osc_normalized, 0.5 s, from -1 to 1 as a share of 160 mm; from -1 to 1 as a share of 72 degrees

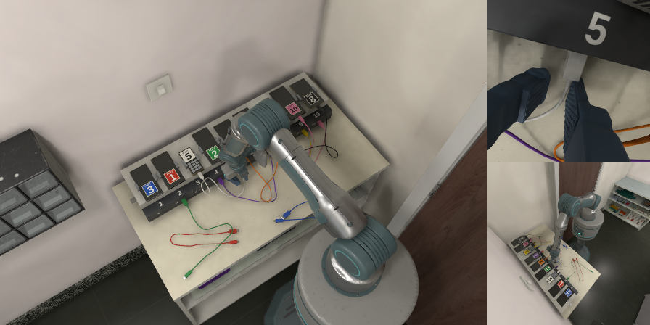R 572 32 829, 1 -17 -99, -3 -99 17, 21. Base. Camera -120 429 2403, 42 -24 -88, -55 -84 -3

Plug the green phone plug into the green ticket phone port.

[-0.026, 0.084, 0.525, 0.044, -0.123, -0.159, 0.64, 0.000, 0.000, 0.000]
